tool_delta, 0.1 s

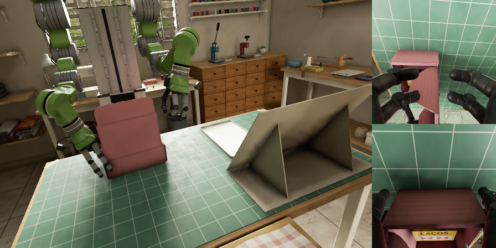R -340 410 647, 32 94 13, -38 0 92, 126, tips 19 -74 147, 18 74 146, -18 80 144, -18 -76 145. L -78 284 700, -30 95 -12, 39 0 -92, 40, tips 18 28 130, 18 -28 131, -18 -27 131, -18 28 131. Base. Camera 453, -4 41 91, 100 9 0

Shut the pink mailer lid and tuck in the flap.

R503503510501501499500t500500500i500499500m500456511r500539509 L518505548499491499501t500500501i500500500m500500500r500500500 B500500500
